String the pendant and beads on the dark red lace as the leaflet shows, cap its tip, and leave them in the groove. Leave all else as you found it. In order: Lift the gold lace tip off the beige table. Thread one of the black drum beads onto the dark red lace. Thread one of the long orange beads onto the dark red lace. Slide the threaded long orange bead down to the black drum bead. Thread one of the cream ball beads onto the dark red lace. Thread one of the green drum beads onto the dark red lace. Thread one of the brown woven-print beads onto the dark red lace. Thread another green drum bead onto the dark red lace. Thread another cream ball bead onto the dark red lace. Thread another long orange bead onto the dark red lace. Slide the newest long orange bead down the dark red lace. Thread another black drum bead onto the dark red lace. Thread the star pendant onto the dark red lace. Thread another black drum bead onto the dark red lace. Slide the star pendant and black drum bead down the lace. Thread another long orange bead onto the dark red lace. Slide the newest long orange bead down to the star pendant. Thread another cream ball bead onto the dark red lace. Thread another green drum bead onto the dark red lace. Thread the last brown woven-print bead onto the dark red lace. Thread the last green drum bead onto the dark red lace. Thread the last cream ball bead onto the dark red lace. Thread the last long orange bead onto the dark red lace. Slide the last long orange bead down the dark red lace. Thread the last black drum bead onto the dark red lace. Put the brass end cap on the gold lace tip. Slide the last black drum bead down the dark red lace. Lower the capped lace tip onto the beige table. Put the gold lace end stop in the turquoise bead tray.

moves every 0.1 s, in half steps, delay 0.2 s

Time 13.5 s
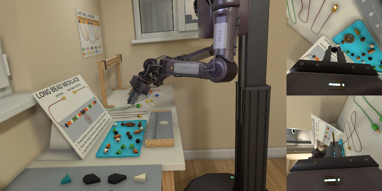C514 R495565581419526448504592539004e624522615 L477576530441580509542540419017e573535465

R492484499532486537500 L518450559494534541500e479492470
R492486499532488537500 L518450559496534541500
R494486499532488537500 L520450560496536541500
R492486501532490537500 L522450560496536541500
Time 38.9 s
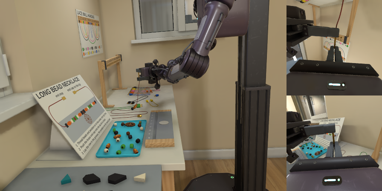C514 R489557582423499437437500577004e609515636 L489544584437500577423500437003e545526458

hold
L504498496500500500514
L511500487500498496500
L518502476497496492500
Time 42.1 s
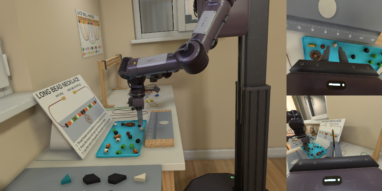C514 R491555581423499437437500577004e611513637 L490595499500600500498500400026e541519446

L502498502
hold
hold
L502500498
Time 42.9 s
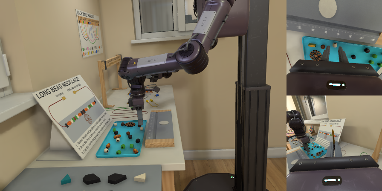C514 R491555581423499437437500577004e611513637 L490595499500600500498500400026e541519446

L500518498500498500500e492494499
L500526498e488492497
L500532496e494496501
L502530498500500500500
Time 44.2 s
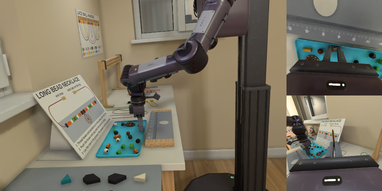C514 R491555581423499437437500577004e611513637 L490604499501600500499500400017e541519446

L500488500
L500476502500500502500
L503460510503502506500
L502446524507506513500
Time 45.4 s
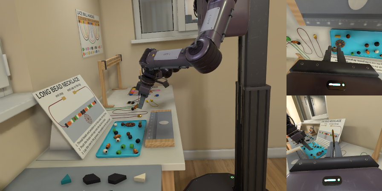C514 R491555581423499437437500577004e611513637 L490580523463590522476514404016e549517435

L507432588523520546500e472486505
L508432586523522546500
L508430586523522546500
L510428585523520546500
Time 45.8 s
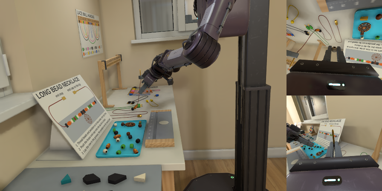C514 R491554581423499437437500577004e611513637 L492565543441568544456518412016e545512432

L512430585523520546500
L512432585521520546500e481520556
L512438577520518542500e479514554
L507448570518516536500
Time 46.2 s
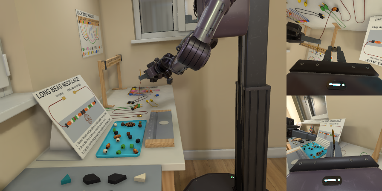C514 R491555581423499437437500577004e611513637 L494550562432537563437514424016e541516441

L494466559515514529500
L483482550512510523500
L483492534508508515500
L488498519503504508500
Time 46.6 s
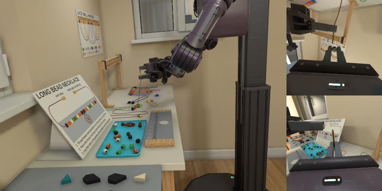C514 R491555581423499437437500577004e611513637 L494539578434509575425504433016e537519453

L493500507502502504500
L500498500
hold
hold
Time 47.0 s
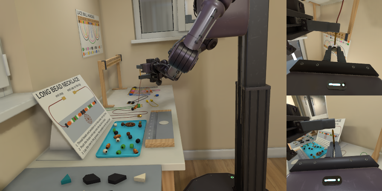C514 R491555581423499437437500577004e611513637 L491538584436500577423500436016e536519458

L502506498
L504512498
L504514498
L502516498
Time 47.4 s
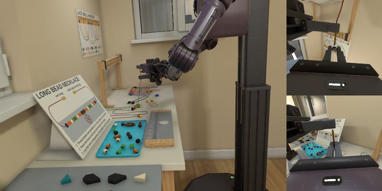C514 R491555581423499437437500577004e611513637 L491539584437500577423500437016e536520458

L502516498
L502514498
hold
hold
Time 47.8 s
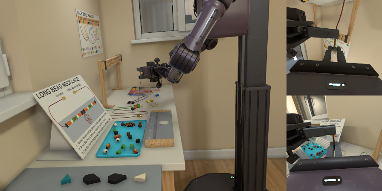C514 R491555581423499437437500577004e611513637 L491543584437500577423500437016e537521459

hold
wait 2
L502498496
hold
hold
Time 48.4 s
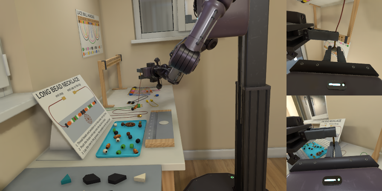C514 R491555581423499437437500577004e611513637 L491544584437500577423500437016e537521459

hold
L502498498500500500510
L502498498500500500506
hold
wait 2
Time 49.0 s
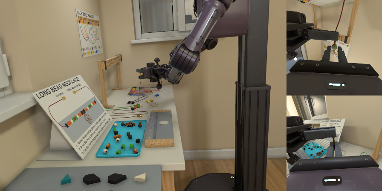C514 R491555581423499437437500577004e611513637 L491544584437500577423500437026e537521459

hold
hold
hold
L509500489498498498500e495496494
L516500478497496494500
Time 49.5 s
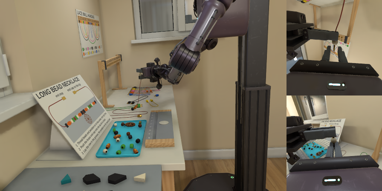C514 R491555581423499437437500577004e611513637 L491544584437500577423500437022e537521459

L520504462497494488500
L519512450494490480500
L498526440489486473500
L476538434487482467500e504484459
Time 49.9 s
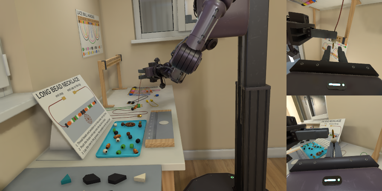C514 R491555581423499437437500577004e611513637 L494545578434507575425504434022e538520455

L461548427486480461500e500478458
L456554422484478457500e500478458
L456556418484476457500e500478460
L458554416484476455500
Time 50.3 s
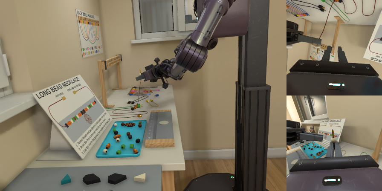C514 R491555581423499437437500577004e611513637 L488554563430533563438515423022e540517445

L458554416484476455500
L458554416482476456500
L460556416482478456500
L462556415483478453500e498512518
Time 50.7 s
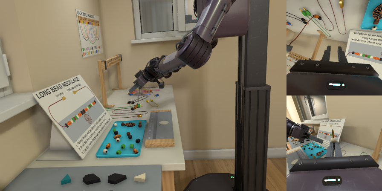C514 R491555581423499437437500577004e611513637 L478567545436563544460522411022e541513437

L464556415483476453500e488514537
L466552415481476454500e477514552
L468552417481478454500e464508562
L468550421484478455500e452496567
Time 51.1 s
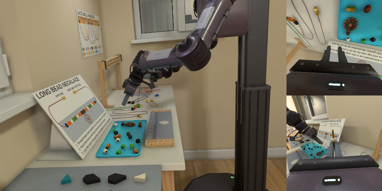C514 R491554581423499437437500577004e611513637 L468579526455586524485519403022e541515440

L471544428484478459500
L476538438486482463500
L483528451489486471500
L488518463492490479500
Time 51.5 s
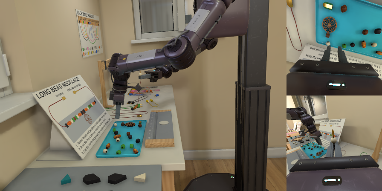C514 R491555581423500437437500577004e611513637 L461590509483598507507508401022e532515453

L491512471492492485500
L494510478495494490500
L499504488
hold
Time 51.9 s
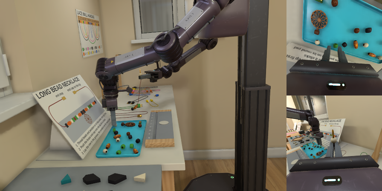C514 R491555581423499437437500577004e611512637 L458594501499600500515501401022e524509463

L502498498500500500500
hold
hold
hold
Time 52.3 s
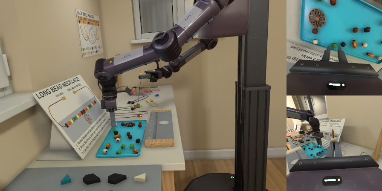C514 R491555581423499437437500577004e611512637 L458595500500600500516500401022e522508464

hold
L502508498
L502518498500502500500
L502526500
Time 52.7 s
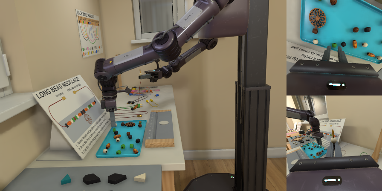C514 R491555581423499437437500577004e611512637 L457595500500600500516500401022e522508465

L502530500
L504528498
L504520498
L504510498
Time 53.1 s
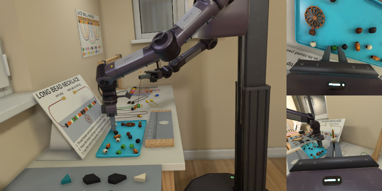C514 R491555581423499437437500577004e611512637 L457602501500600500515500401022e522508467

L502502498500500500487
hold
hold
hold
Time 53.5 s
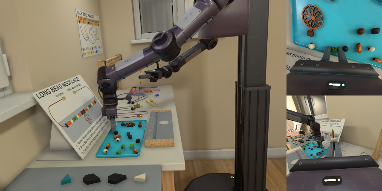C514 R491555581423499437437500577004e611512637 L457604501500600500515500401023e522508469

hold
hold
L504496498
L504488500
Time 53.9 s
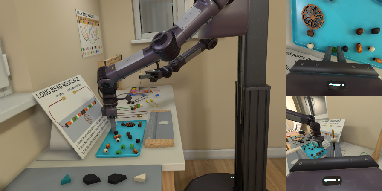C514 R491555581423499437437500577004e611512637 L457604500500600500515500401017e522508469

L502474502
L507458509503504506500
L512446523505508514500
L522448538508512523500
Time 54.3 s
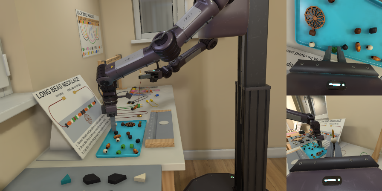C514 R491555581423499437437500577004e611512637 L457600501499600500514500401017e522508467

L527452554513516531500
L533450569516520537500
L538442581516522543500e548514437
L540440584518524544500e542502436
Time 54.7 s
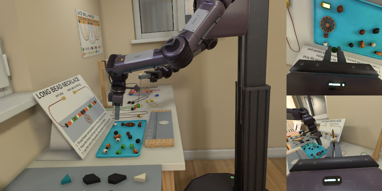C514 R491555581423499437437500577004e611512637 L462589511480598509503509400017e531514455

L543438586519526546500e532494441
L543436588519526546500
L545434588521526546500
L545434586521526546500
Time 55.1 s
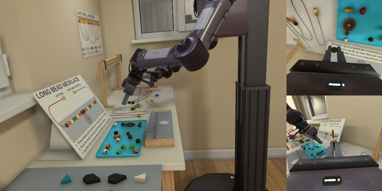C514 R491555581423499437437500577004e611513637 L471575530452584527480519404017e540516442

L544434584519524548500
L544432584519524548500e481496516
L544432584519524548500e481504530
L544430582519524548500e486516542
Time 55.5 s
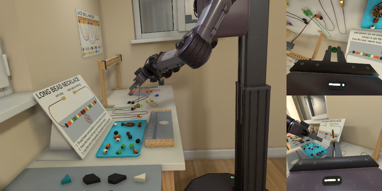C514 R491555581423499437437500577004e611513637 L481561550435558548455521413017e541513437

L546430582517522549500e491522547
L544436578517522547500e491520551
L535444571516520541500e491516549
L516460563513516533500e488510545
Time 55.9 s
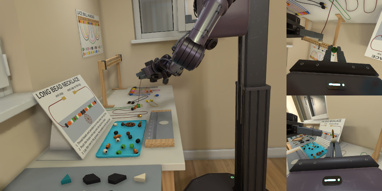C514 R491555581423499437437500577004e611513637 L491546568430526567434512426017e538516445

L495478555511514527500
L486492540506510520500
L486498523503506510500
L493498509503504506500
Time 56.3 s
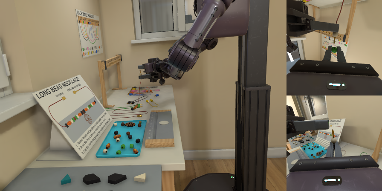C514 R491555581423499437437500577004e611513637 L493539582435503576424502435017e535518455

hold
L502498498
hold
hold
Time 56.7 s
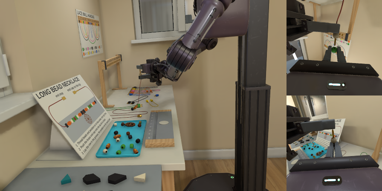C514 R491555581423499437437500577004e611513637 L491539584437500578422500437017e534518458

hold
hold
hold
L502504498
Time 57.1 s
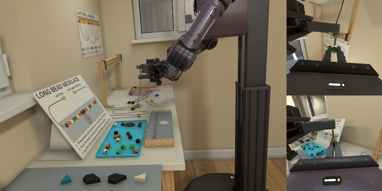C514 R491555581423499437437500577004e611513637 L491539584437500578422500437017e534518458

L502510498
L502514498
L502514498
L502512498
L502510498
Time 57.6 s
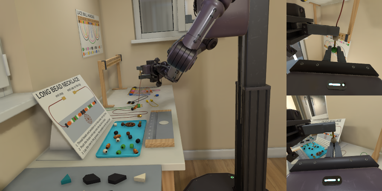C514 R491555581423499437437500577004e611513637 L491541584437500577423500437017e535519458

hold
hold
hold
L504500498500500500510
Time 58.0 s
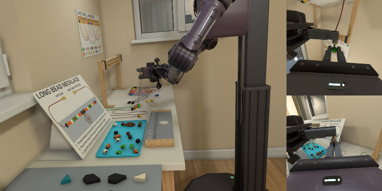C514 R491555581423499437437500577004e611513637 L491543584437500577423500437017e536520459

L502500498500500500506
L502498498
hold
hold
hold
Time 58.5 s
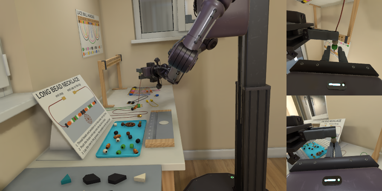C514 R491555581423499437437500577004e611513637 L491543584437500578422500437024e536520459

L502496498
L504492496
L504492496500498498500
hold
L502498498500500500500
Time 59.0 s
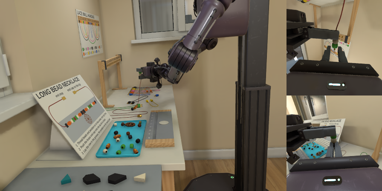C514 R491555581423499437437500577004e611513637 L492543584437500578422500437023e536520459

hold
L502498498500500500477
hold
hold
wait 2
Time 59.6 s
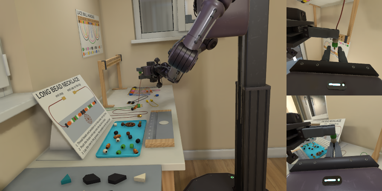C514 R491555581423499437437500577004e611513637 L492542584436501577423500436023e536520459

hold
hold
hold
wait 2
R502498498500500500510
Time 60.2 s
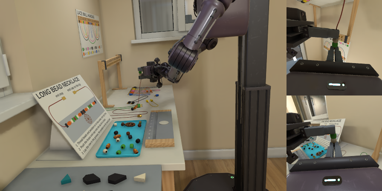C514 R491555581423499437437500577004e611513637 L492542584436501577423500436003e536520459

R502498498500500500509
hold
hold
hold
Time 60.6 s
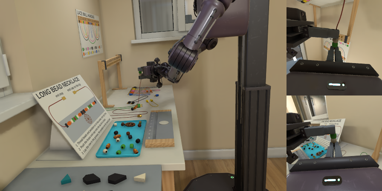C514 R491555581423499437437501577004e611513637 L492542584436501577423500436003e536520459

hold
hold
hold
hold
hold
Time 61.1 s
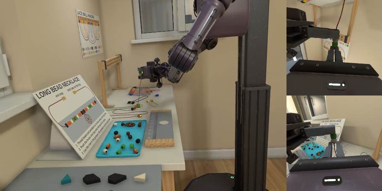C514 R491555581423499437437501577013e611513637 L492542584436501577423500436003e536520459

hold
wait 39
R502504498502500498500
R500516498504500496500
R498534500505500493500
